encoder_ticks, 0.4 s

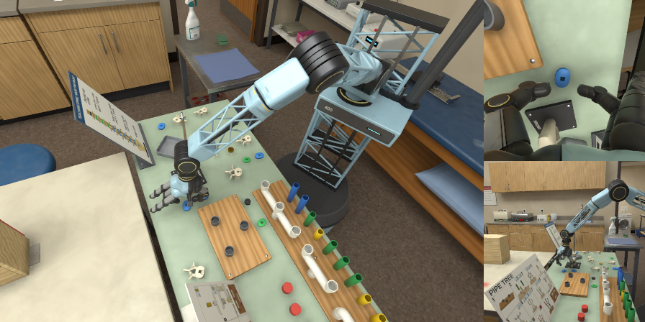R joints 5 62 -26 80 33 39 -3, 817 -296 45, 8 -7 -99, 77 -62 11, 45, tips 0 -35 158, 30 122 159, 0 33 160, -30 125 157. Torso joints 501. Base. Camera 1106 129 934, -53 -34 -78, -62 78 8
2106,2756,1757,2958,2423,2492,2010,45,0,-35,158,30,122,159,0,33,160,-30,125,157,501,0,0,2048

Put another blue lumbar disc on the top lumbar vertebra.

2114,2786,1768,2945,2429,2472,2013,45,0,-35,157,30,125,156,0,33,160,-30,125,156,501,0,0,2048
